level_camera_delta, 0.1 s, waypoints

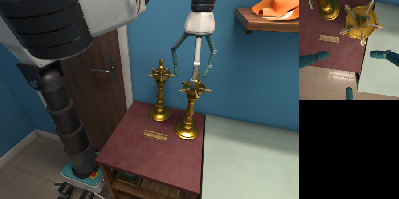R 140 262 478, 0 100 0, 78 0 -63, 97, tips 0 -55 200, 48 28 200, -48 27 200. Camera 638, 0 60 80, 100 1 0

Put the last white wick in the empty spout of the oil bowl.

R459509471500490500501t500500500i500500500m500500500
